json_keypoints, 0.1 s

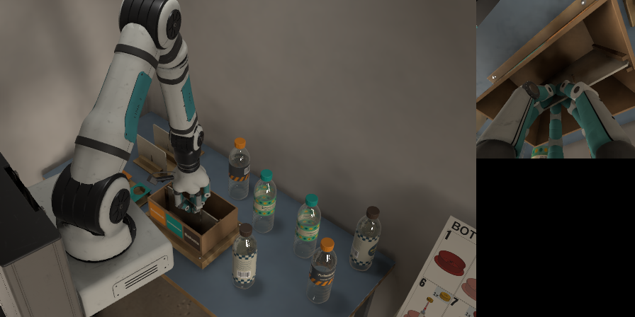R 405 191 96, 1 -2 -100, 98 17 1, 8, tips 0 -12 147, 11 -4 147, 7 10 147, -7 10 147, -12 -4 147. Base. Camera -215 -757 1294, 47 57 -67, 78 -62 2
{"arm": {"points": [403.5, 193.1, 216.2, 391.0, 188.8, 96.1, 419.0, 193.7, 96.4], "thumb": [0.0, -11.7, 146.7], "index": [11.4, -4.1, 146.9], "middle": [7.0, 10.2, 147.0], "ring": [-7.3, 10.3, 146.8], "little": [-11.9, -4.2, 146.8]}, "base": [0.0, 0.0, 0.000]}

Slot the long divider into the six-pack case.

{"arm": {"points": [402.9, 192.8, 216.3, 392.9, 188.9, 96.2, 415.7, 193.0, 96.4], "thumb": [0.0, -16.7, 146.7], "index": [10.4, 2.9, 141.9], "middle": [7.0, 5.2, 141.9], "ring": [-7.3, 5.2, 141.8], "little": [-9.9, 2.8, 142.8]}}
